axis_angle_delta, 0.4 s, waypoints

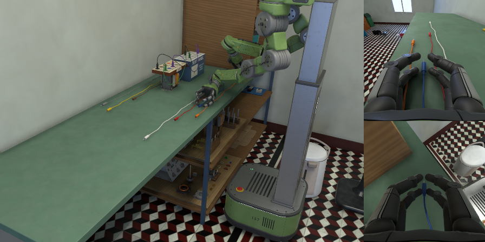R 362 -313 85, -14 -65 -74, -85 46 -25, 3, tips 18 -9 147, 18 10 147, -18 11 147, -18 -12 147. L 392 235 27, 4 96 -29, 100 -4 0, 13, tips 18 14 147, 18 -15 146, -18 -20 148, -18 17 147. Base. Camera -277 1800 742, 40 -80 -44, -89 -46 3

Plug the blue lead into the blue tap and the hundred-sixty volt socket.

right position: 0.0 0.0 0.0; rotation: -0.12 0.99 0.04 0.1; thumb: 0.0 0.0 0.0; index: 0.0 0.0 0.0; middle: 0.0 -1.6 -0.7; ring: 0.0 1.7 -0.7
left position: -0.1 0.1 -0.4; rotation: -0.87 0.39 0.31 0.3; gripper: 0.0; thumb: 0.0 -0.9 0.0; index: 0.0 0.8 0.0; middle: 0.0 0.9 -0.1; ring: 0.0 -0.9 -0.1
base: 0.0 0.0 0.0
